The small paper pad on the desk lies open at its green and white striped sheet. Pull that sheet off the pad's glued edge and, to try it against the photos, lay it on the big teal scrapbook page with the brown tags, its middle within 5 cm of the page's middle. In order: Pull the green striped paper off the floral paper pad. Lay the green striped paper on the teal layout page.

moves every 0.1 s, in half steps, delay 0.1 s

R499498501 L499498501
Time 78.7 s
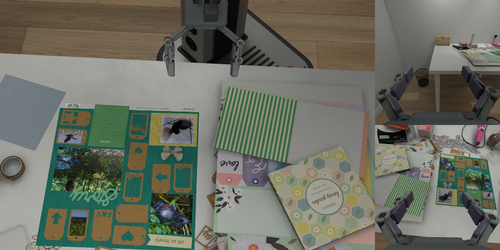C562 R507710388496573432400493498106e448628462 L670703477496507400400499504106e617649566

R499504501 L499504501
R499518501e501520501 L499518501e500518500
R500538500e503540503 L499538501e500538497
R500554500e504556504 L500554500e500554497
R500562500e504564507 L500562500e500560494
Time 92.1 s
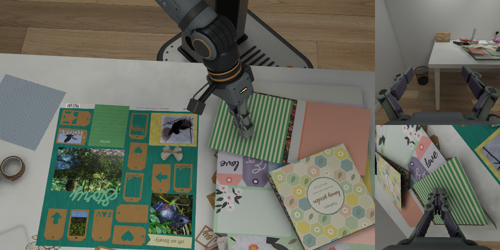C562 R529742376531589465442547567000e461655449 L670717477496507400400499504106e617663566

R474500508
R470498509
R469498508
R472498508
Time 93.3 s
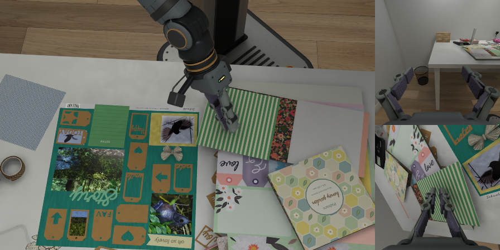C562 R519738379540582459435557550013e449640444 L670717477496507400400499504106e617663566

R430494537475458483500
R423496541478460477500
R417498544481468468500
R417500546485478462500
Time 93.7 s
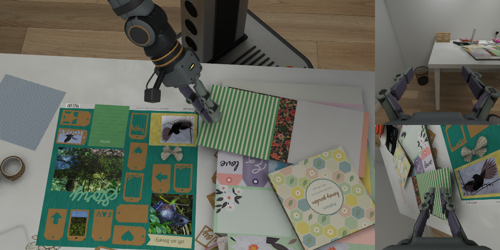C562 R508737385558571459434570528013e445630443 L670717477496507400400499504106e617663566

R431506541487492457500
R451510530487506454500
R473516518487514454500
R487520510487518454500
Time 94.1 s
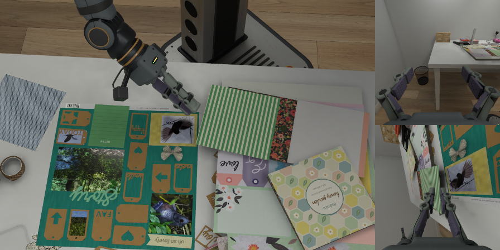C562 R499738389573552455452585522013e446638452 L670716477496507400400499504106e617663567

R497528506491518464500
R501534504495518477500
R503528503499514487500
hold
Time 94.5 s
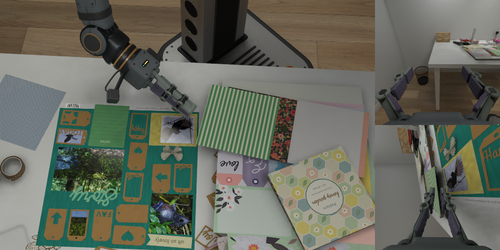C562 R499743390575538446469593522013e454650459 L670717477496507400400499504106e617663567

hold
hold
hold
hold
R513500490
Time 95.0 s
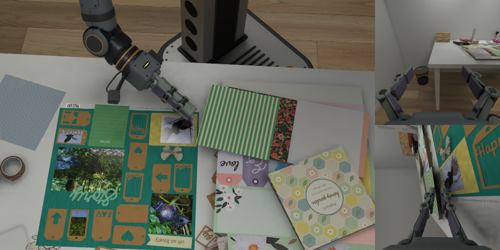C562 R499744390575537445470593523013e455651459 L670717477496507400400499504106e617663566

R526500481
R536500474
R536502474
R526500481
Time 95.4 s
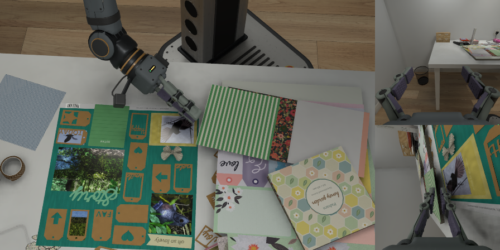C562 R503744387575537445470593523013e457653458 L670717477496507400400499504106e617663566

hold
hold
R501498499500500500487
R500498500
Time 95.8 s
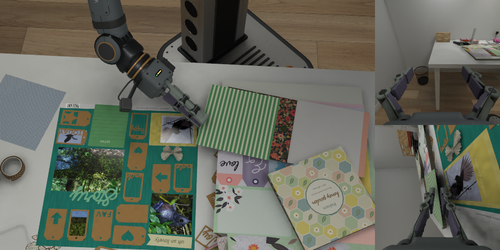C562 R505744385575538445470593523013e458653458 L670717477496507400400499504106e617663566

hold
hold
hold
hold
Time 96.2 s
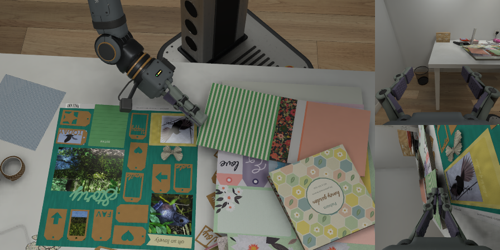C562 R505744385575537445470593522001e458653458 L670717477496507400400499504106e617663566

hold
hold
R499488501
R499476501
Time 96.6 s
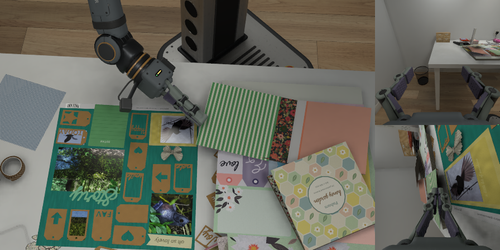C562 R505744385575537445471593522001e458653458 L670717477496507400400499504106e617663566

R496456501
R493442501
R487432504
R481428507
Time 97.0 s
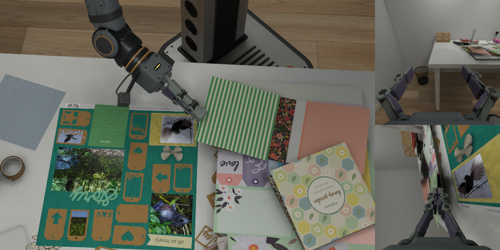C562 R504736385574538445470593523003e451645456 L670717477496507400400499504106e617663566

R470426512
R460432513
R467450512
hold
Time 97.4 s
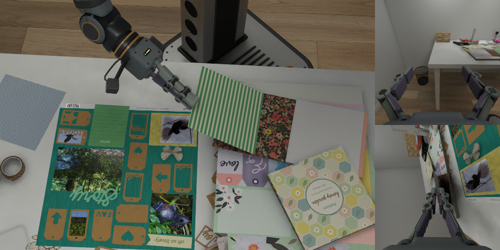C562 R499726387575539446469592523005e443631450 L670717477496507400400499504106e617663566

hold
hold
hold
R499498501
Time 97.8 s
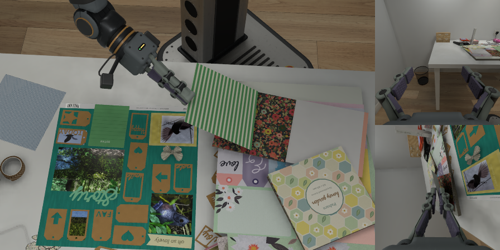C562 R498724387575538445470593523005e443629449 L670717477496507400400499504106e617663566

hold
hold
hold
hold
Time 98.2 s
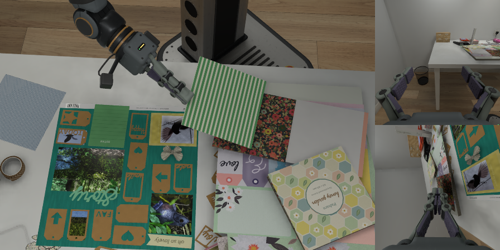C562 R498724387575538445470593523000e443629449 L670717477496507400400499504106e617663566

R461500485500512500500
R426504469500524500500
R393506455500534500500
R384508451500538500500
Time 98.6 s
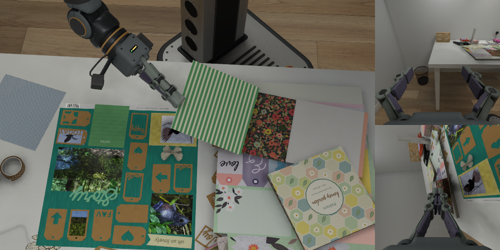C562 R489725383570538439472593526000e442629449 L670717477496507400400499504106e617663566

R378508448499540501500
R378508448499540501500
R378508448499542501500
R378508448499542499500
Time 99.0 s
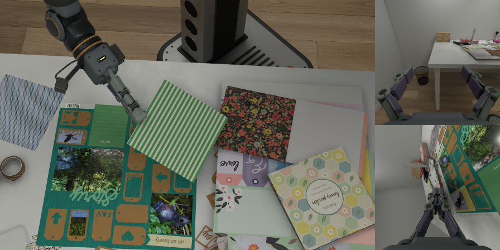C562 R471726375556538426477592531000e443630450 L670717477496507400400499504106e617663566

R378510448499542499500
R384512451500542500500
R407520461499532501500
R435528473499522501500
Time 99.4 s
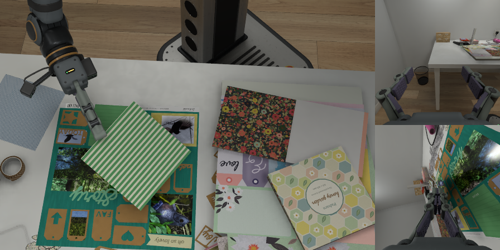C562 R453728367539538416485593535000e445635450 L670716477496507400400499504106e617663567

R465536487
R483540494500506500511
R496530498
R501520499503502500500
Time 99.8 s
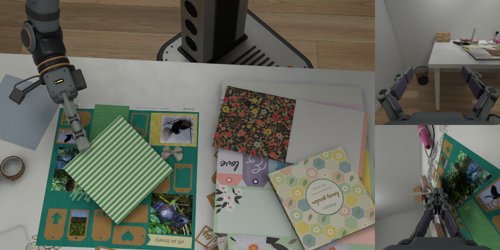C562 R448734365535537414486593534007e451644450 L670717477496507400400499504106e617663567

R501520501513502505500
R498526504522502509500
R497530506534500515500
R497532506541500516500
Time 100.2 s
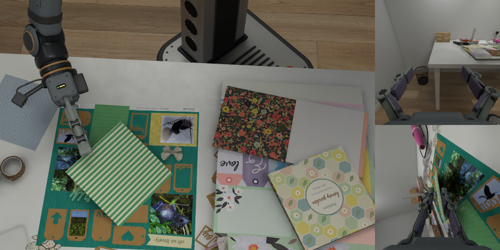C562 R448738365533546418483589543017e450643450 L670717477496507400400499504106e617663566

R498528504546500519500
R500522503546500519500
R500514503549500519500
R501510501549498519500
